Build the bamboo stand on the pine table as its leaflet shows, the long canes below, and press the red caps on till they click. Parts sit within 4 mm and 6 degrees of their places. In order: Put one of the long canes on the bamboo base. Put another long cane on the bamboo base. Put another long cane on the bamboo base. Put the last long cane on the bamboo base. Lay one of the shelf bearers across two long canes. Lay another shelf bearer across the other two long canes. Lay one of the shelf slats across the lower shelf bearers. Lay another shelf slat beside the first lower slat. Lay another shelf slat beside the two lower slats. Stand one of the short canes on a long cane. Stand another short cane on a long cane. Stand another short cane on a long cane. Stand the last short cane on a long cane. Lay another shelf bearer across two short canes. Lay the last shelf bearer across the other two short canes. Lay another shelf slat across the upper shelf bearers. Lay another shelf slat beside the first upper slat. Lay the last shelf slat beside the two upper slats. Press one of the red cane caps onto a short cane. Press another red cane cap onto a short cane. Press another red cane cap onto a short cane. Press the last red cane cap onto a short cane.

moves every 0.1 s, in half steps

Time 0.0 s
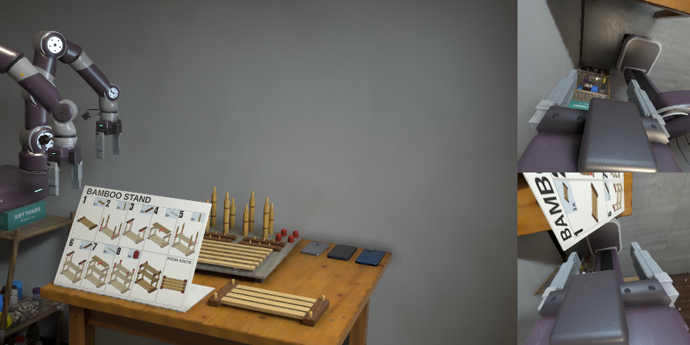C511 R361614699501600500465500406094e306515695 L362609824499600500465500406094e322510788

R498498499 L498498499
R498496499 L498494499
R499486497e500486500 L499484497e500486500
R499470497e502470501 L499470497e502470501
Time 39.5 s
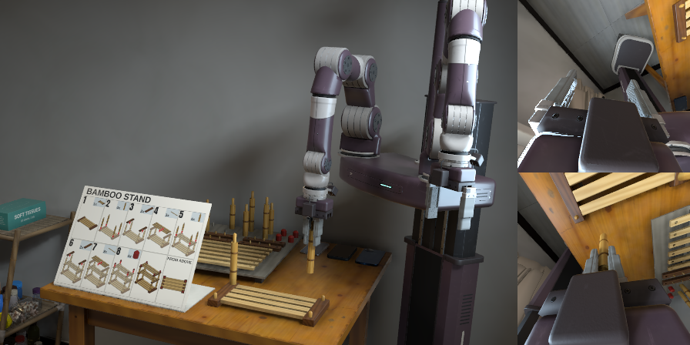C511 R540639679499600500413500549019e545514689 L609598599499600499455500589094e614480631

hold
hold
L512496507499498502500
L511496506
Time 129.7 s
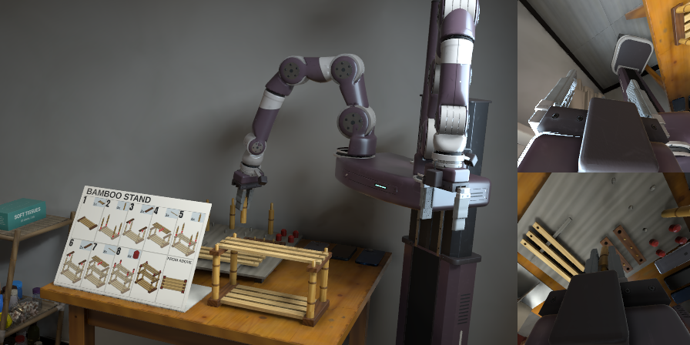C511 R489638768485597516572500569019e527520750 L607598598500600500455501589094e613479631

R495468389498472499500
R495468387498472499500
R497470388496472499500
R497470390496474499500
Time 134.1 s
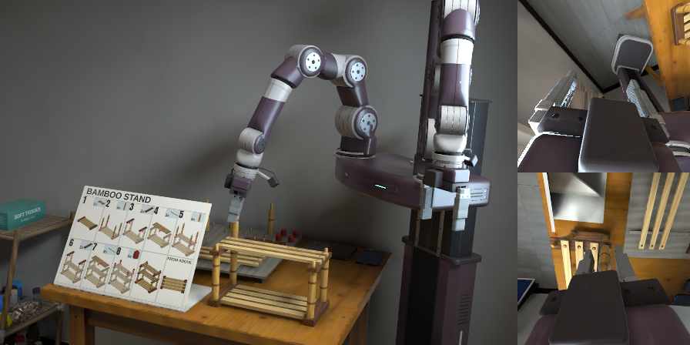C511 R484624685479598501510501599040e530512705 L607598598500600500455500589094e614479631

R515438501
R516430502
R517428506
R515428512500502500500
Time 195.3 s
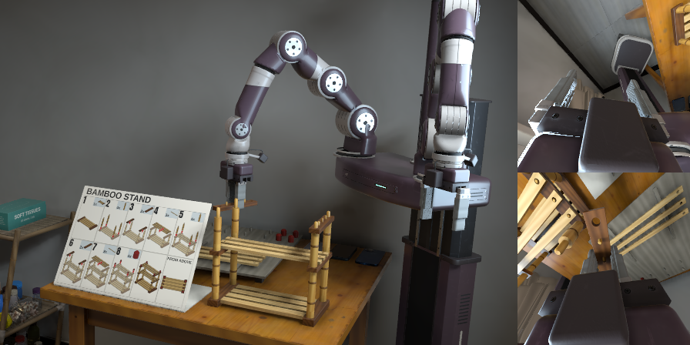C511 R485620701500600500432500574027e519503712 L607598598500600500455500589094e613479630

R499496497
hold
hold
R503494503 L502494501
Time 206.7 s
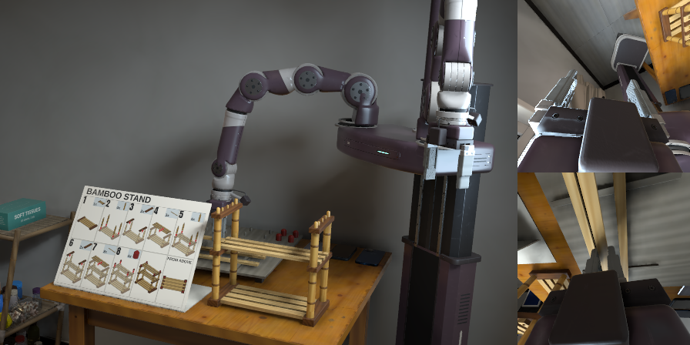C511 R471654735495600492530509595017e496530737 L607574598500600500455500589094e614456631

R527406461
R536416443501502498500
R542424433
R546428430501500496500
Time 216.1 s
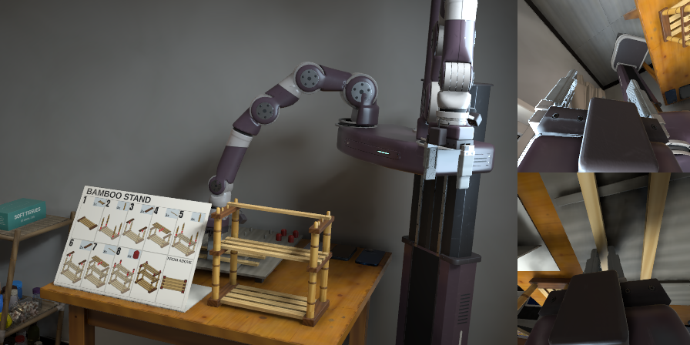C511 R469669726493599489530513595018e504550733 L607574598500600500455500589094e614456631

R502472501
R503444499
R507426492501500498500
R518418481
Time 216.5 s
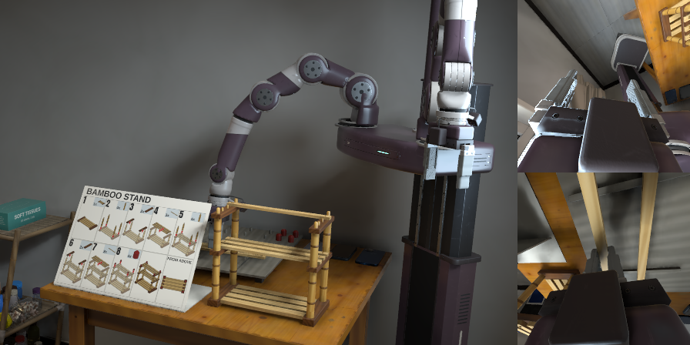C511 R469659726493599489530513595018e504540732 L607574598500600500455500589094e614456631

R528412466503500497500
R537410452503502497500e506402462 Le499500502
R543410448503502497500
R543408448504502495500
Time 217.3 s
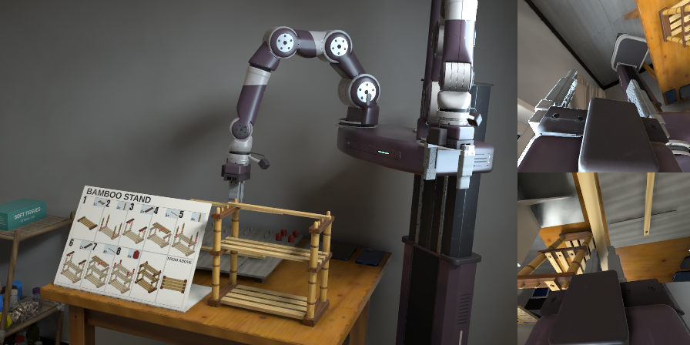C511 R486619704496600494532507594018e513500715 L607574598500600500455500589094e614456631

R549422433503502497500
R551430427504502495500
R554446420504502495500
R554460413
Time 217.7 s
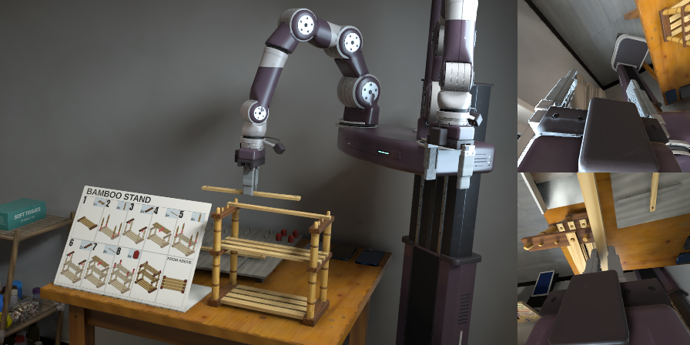C511 R496606687498600497534503594017e524487706 L607574598500600500455500589094e614456631

R554478407501502496500
R553492405501502496500
R550502406503500497500
R548508411
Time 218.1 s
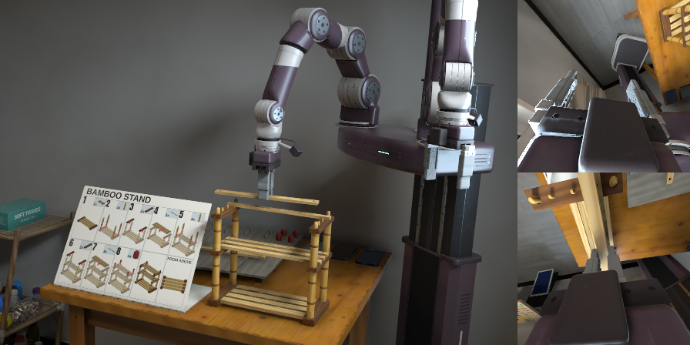C511 R506605669499600500535500594017e532487693 L607574598500600500455500589094e614456631

R538514433499502497500
R524516460498502499500
R511510483
hold
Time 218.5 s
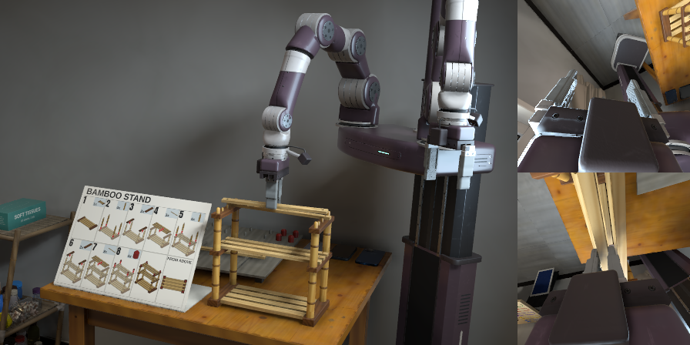C511 R511608659500600500536500593017e535491686 L607575598500600500455500589094e614456631

hold
R501498503
hold
R503502503497500503500
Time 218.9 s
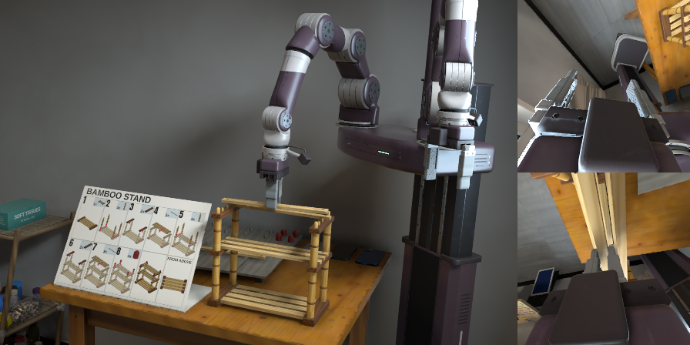C511 R511608659500600500536501593017e535491686 L607575598500600500455500589094e614456631

R503504503491500507500
R503504503491500507500
R500506504494500504500
R500508504
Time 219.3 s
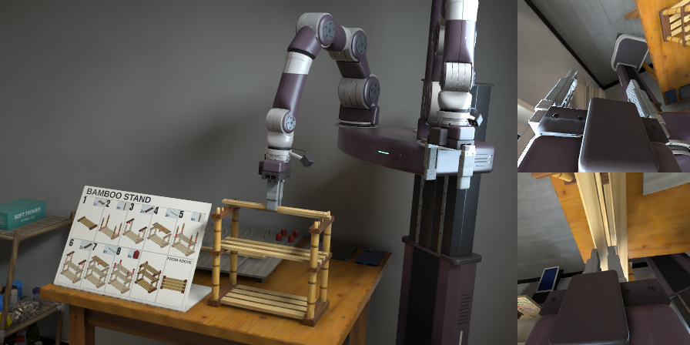C511 R511610659496600495535507593017e536491687 L607575598500600500455500589094e614456631

R501508503
R501510503
R501512503
R501512503
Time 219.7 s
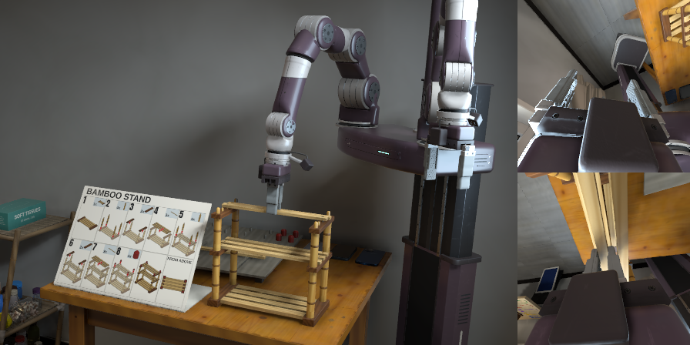C511 R511612659496600495536507593017e535493686 L607575598500600500455500589094e614456631

R501510503
hold
R501500503
hold
hold
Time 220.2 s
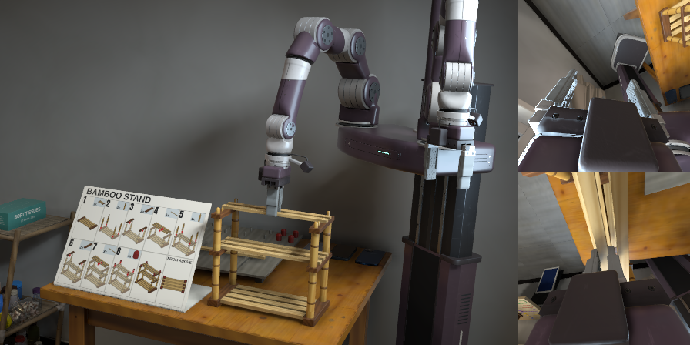C511 R511613659496600494536507593017e535494686 L607575598500600500455500589094e614456631

R501500503500500500510
R501500503500500500506
hold
hold
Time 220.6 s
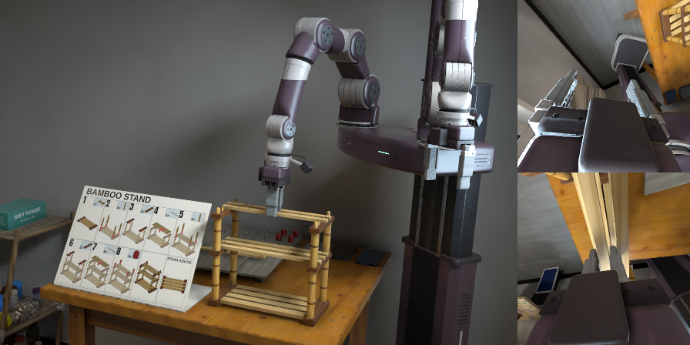C511 R511614659496600495536507593023e535494685 L607575598500600500455500589094e614456631

R501484503
R501462503
R499452508500500500515
R497460520
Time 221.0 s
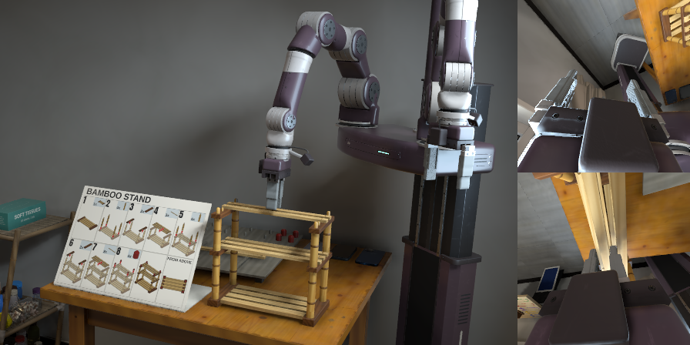C511 R511607659496600494536507593031e536489688 L607575598500600500455500589094e614456631

R492476544
R485496573500498500500
R478512592
R473522599499498497500
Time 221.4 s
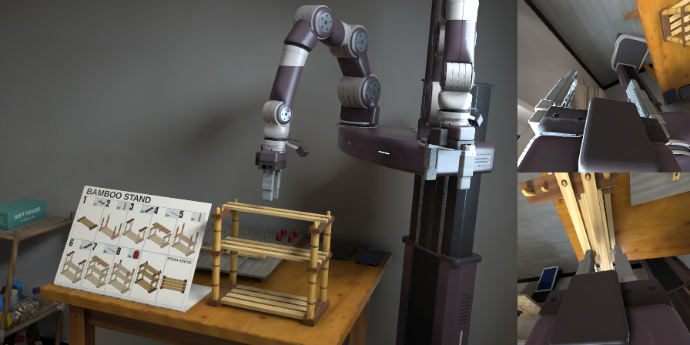C511 R508606673496600494535507594038e533486696 L607575598500600500455500589094e614456631

R472530598501496498500
R469540593
R467550588500498500500
R465556583
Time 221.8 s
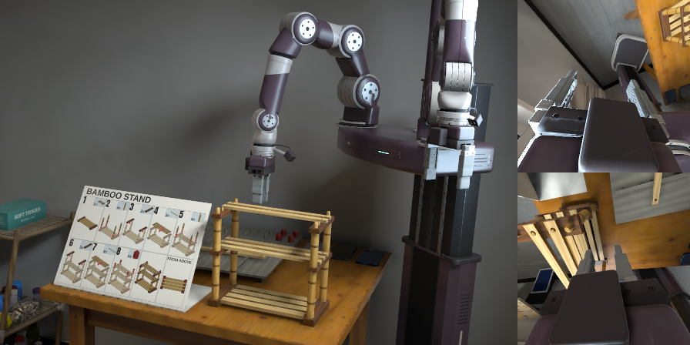C511 R501614693497600493533507594038e524491707 L607574598500600500455500589094e614456631

R463560582
R462562580
R460564577
R462566573502498501500
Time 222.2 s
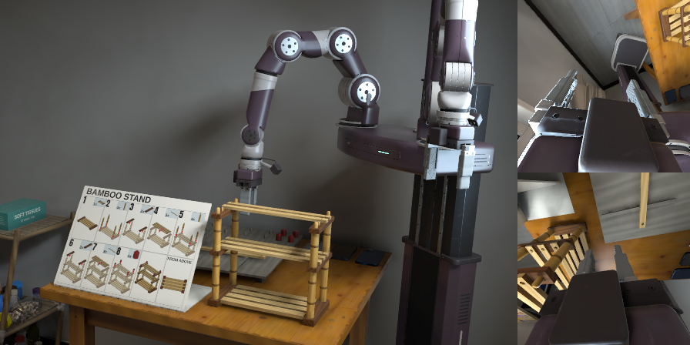C511 R493627709498600493532507594038e515504718 L607574598500600500455500589094e614456631

R462568573
R462566571
R464566574499500502500
R462566573
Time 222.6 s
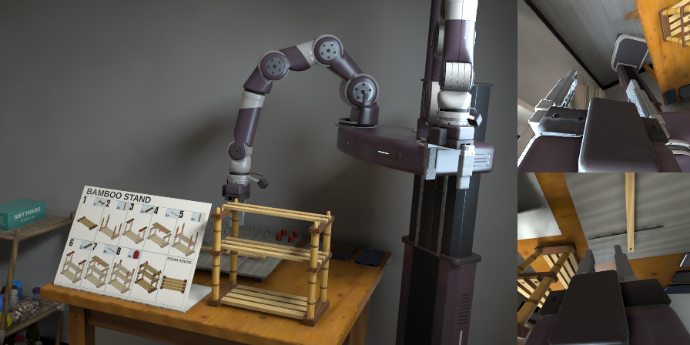C511 R485642725498600493531507595038e508519729 L607574598500600500455500589094e614456631

R462568573501498503500
R462566571
R467558565
R472546551
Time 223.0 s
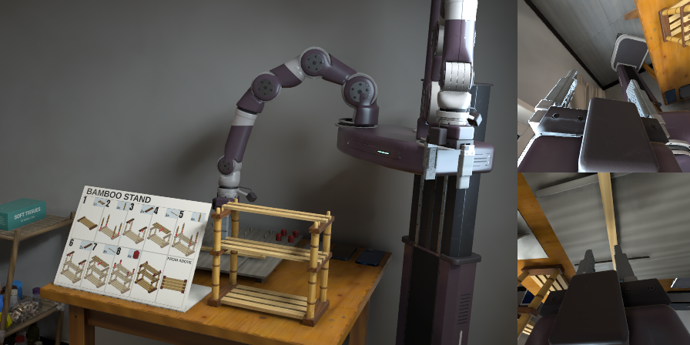C511 R477655738498600493530507595038e505535740 L607574598500600500455500589094e614456631

R483530534
R494512515
hold
hold
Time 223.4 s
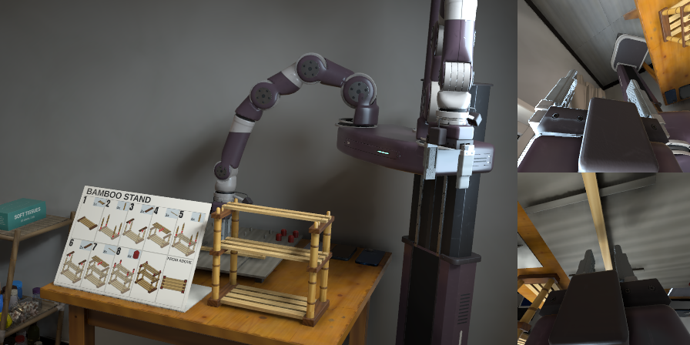C511 R474660744498600494531507595038e505540743 L606574598500600500455500589094e614456631

R501498498500500500500
hold
hold
R502506501501500503500
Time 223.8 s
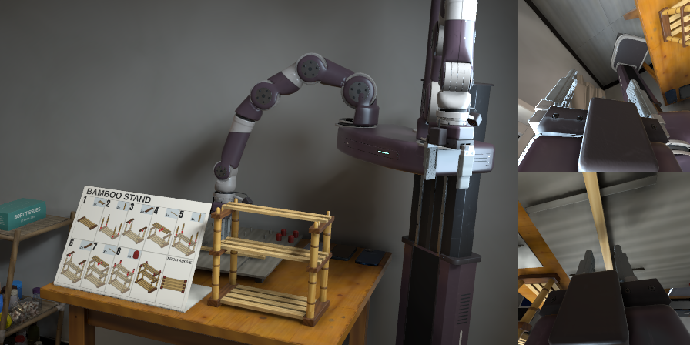C511 R474660744498600494530507595038e504540743 L607574598500600500455500589094e614456631

R503514499
R503518499501498503500
R503520499
R502524501
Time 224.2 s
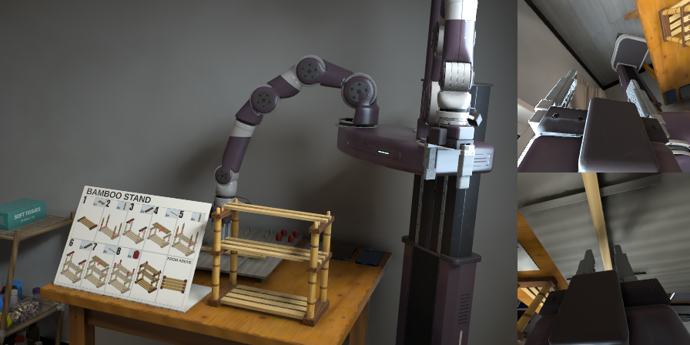C511 R474664744496600494530506595038e505544743 L607574598500600500455500589094e614456631

R502524501
R502518501
R502510501
hold
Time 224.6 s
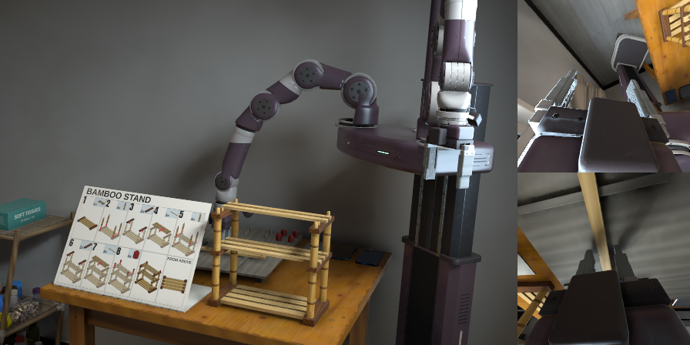C511 R474668744497600494530506595038e505548743 L606574598500600500455500589094e614456631

hold
R502498501500500500462
hold
hold
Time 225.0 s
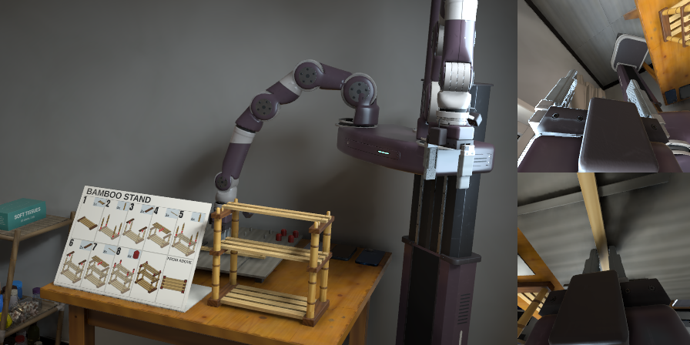C511 R474669744497600494530506595017e505548743 L607574598500600500455500589094e614456631

hold
hold
hold
R502472501
R503446499
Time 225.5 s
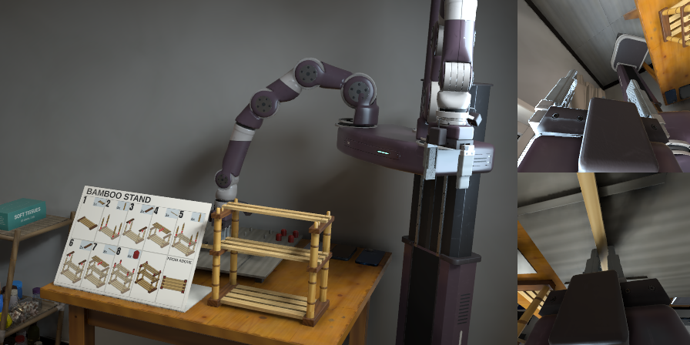C511 R474667744496600494530506595017e505546743 L606574598500600500455500589094e614456631

R507430488
R514424473
R523420455
R531420439
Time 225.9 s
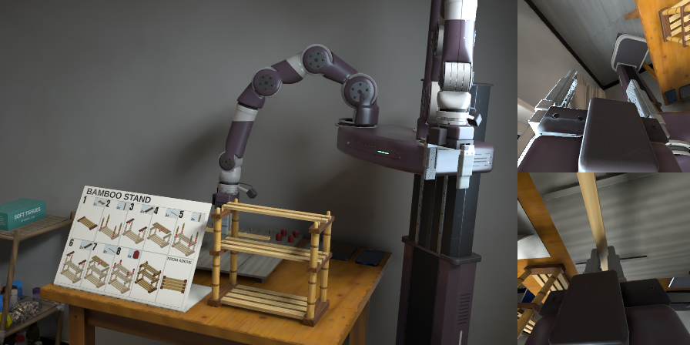C511 R476651739496600495530506595017e505530739 L607574598500600500455501589094e614456631

R535418430499502497500
R535418430
R535418430501500498500
R537418431
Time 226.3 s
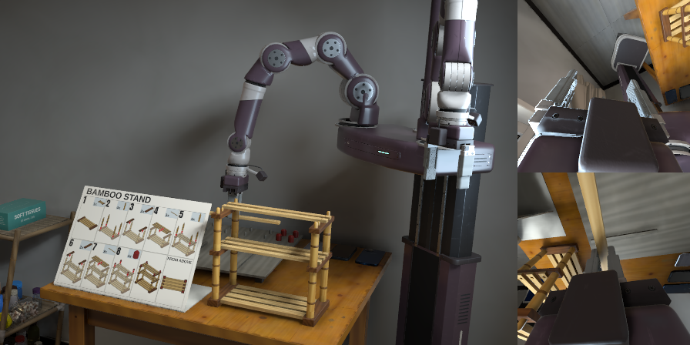C511 R484632722496600495531506595017e510511728 L607574598500600500455500589094e614456631

R535418430
R536420428500500496500
R535426423
R537432420501502498500
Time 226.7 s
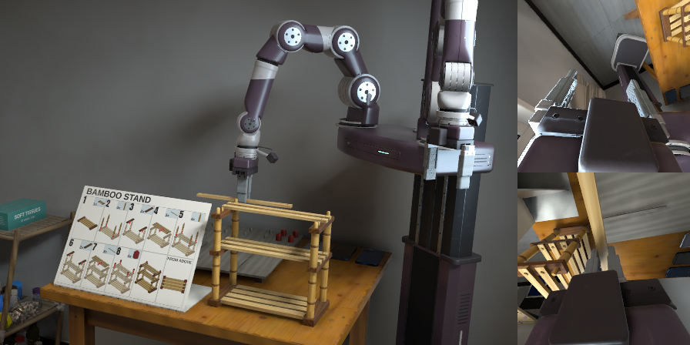C511 R491615706496600496531505595017e518495717 L607574598500600500455500589094e614456631

R537440413501502498500
R537450407
R537464403501502496500
R535474400
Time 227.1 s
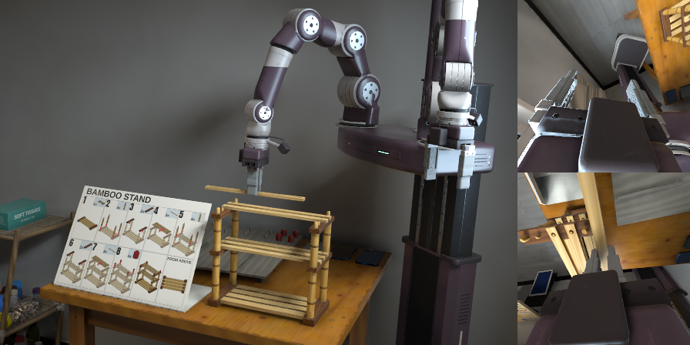C511 R499606685497600498533503594017e527487705 L607574598500600500455500589094e614456631

R532486397501502498500
R531496394501504498500
R531506394501504496500
R530512398
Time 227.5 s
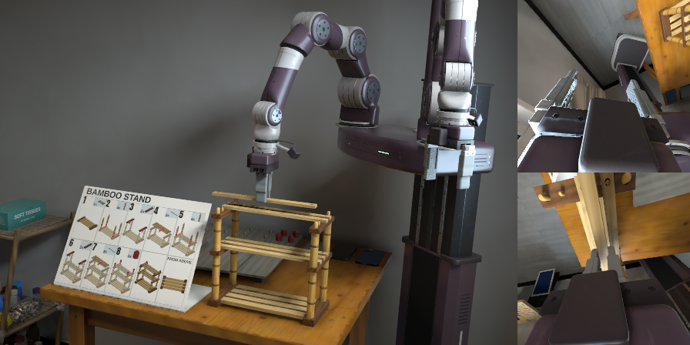C511 R504606665499600500535501594017e533490692 L607574598500600500455500589094e614456631

R525514416499502497500
R519510437499502497500
R511504466
hold
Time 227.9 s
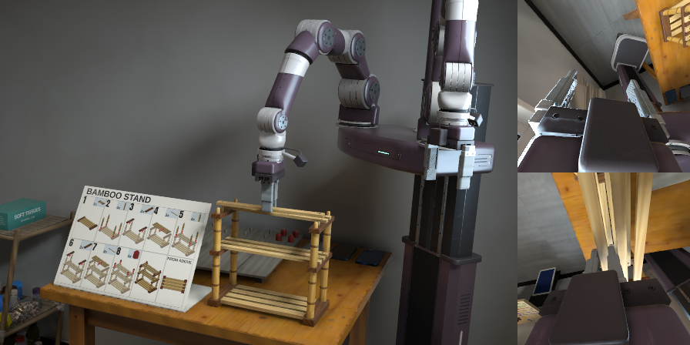C511 R508608651500600500536500593017e535495683 L607575598500600500455500589094e614456631

hold
hold
R501502503499502504500
R501504503496502505500
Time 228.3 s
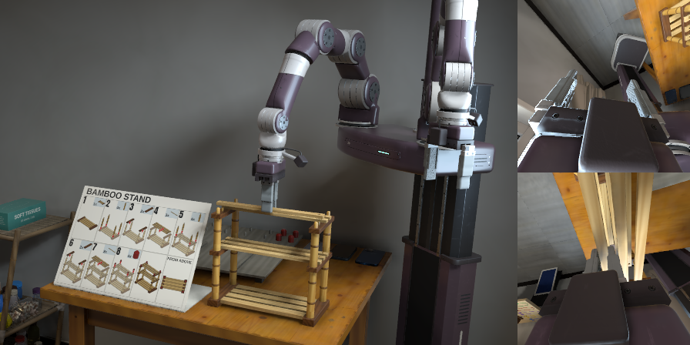C511 R508609651499600499537502593017e535495683 L607575598500600500455500589094e614456631

R502504505496500505500
R502504505
R502506505
R500508504
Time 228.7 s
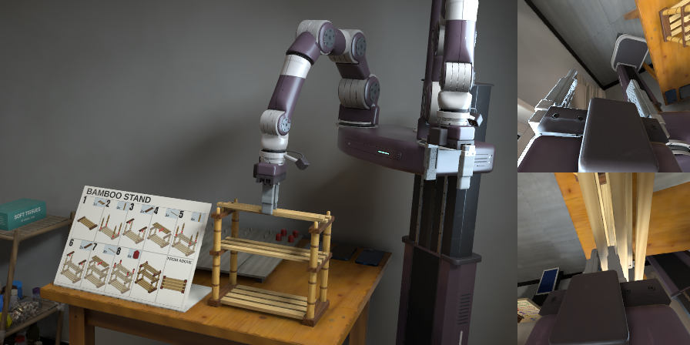C511 R508610651497600498536503593017e536496684 L607575598500600500455500589094e614456631

R501510503
R501510503
R501510503
R501510503
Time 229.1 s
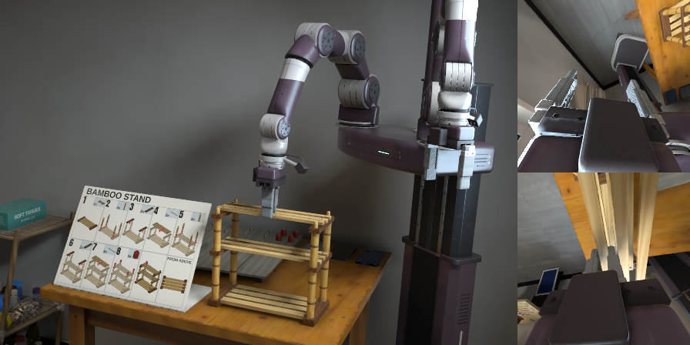C511 R508613651497600498536503593017e535498683 L607575598500600500455500589094e614456631

R501506503
hold
hold
R501500503500500500510
R501500503500500500506
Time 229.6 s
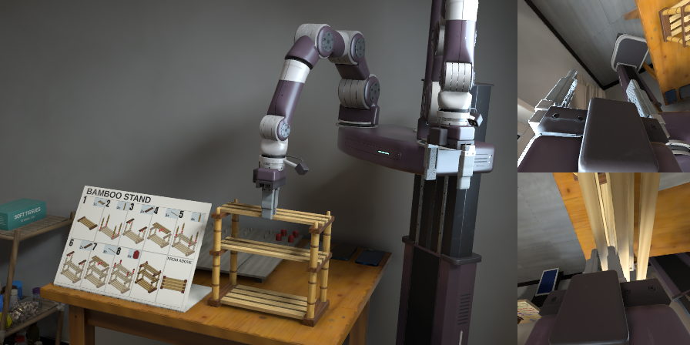C511 R508613651497600497536503593017e535498683 L607575598500600500455500589094e614456631

hold
hold
R501484503
R501460503
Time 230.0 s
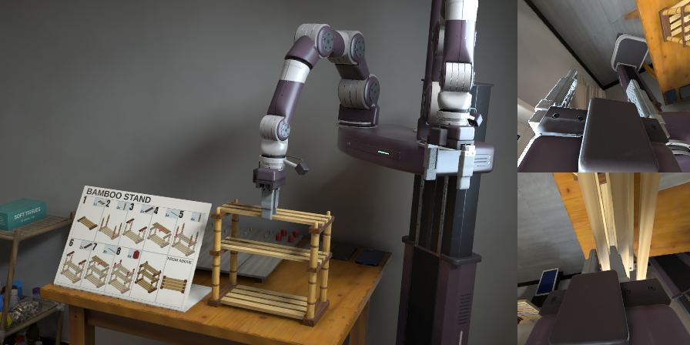C511 R508612651497600497536503593023e535497683 L607575598500600500455500589094e614456631

R502452511500502500518
R503462525500504500500
R504482551500508500500
R506500581501514498500
